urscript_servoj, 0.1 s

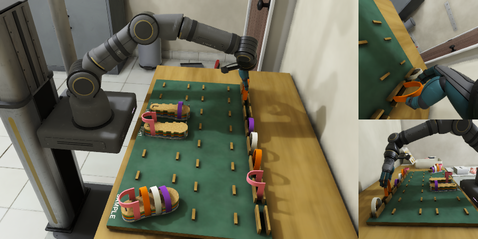R joints -15 45 -16 63 53 66 -110, 606 163 105, 26 0 -97, 0 100 0, 38, tips 13 13 105, 17 64 106, 3 64 105. Torso joints 460. Base. Camera 448 -790 650, -8 79 -61, 99 10 1
servoj([-0.2666, 0.7831, -0.2793, 1.0932, 0.9292, 1.1458, -1.9147])
rq_move(135)
set_thumb([0.013, 0.013, 0.105])
set_index([0.017, 0.064, 0.106])
set_middle([0.003, 0.064, 0.105])
set_torso([0.460])
set_base([0.000, 0.000, 0.0000])

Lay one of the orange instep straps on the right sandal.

servoj([-0.2530, 0.5430, -0.2998, 1.4319, 0.9214, 1.1223, -2.0466])
rq_move(144)
set_thumb([0.013, 0.015, 0.105])
set_index([0.017, 0.062, 0.105])
set_base([0.000, 0.000, -0.0001])
